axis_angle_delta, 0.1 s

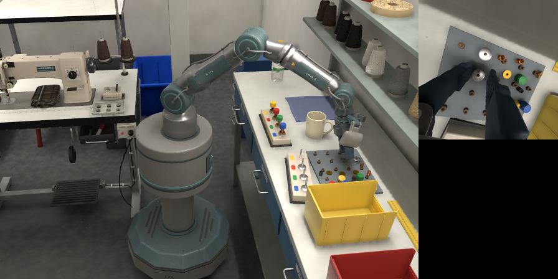R 723 -192 49, 23 -10 -97, 25 -96 16, 34. Camera 357 -1580 1025, -10 82 -56, 99 12 0

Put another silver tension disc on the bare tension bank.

position: 0.1 0.0 -0.3
